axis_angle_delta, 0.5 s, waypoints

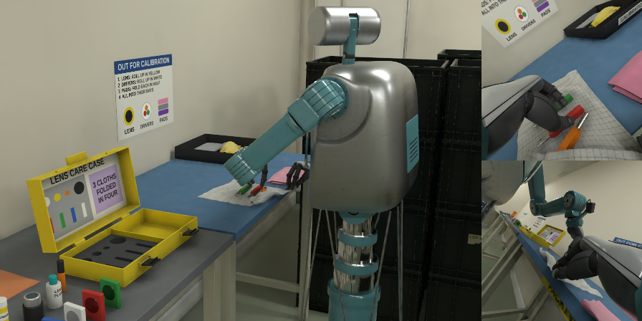R 289 -137 840, 26 67 -70, 42 57 71, 0, tips 15 42 126, 23 50 126, 4 46 125. L 400 -70 859, -1 -21 -98, -100 5 0, 27, tips 15 -26 125, 21 -67 125, 5 -68 125. Base. Camera -439 1684 1462, 44 -86 -26, -89 -46 1

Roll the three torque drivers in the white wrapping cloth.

right position: 0.0 0.0 0.0; thumb: 0.4 3.3 -1.5; index: -0.5 -2.2 -1.1; middle: 0.1 -0.9 -0.5
left position: 0.0 0.5 1.7; rotation: -0.01 -0.01 -1.00 1.9; gripper: 2.9; thumb: 0.0 0.1 0.0; index: 0.0 -0.2 0.0; middle: 0.0 0.0 -0.1
base: 0.0 0.0 0.0
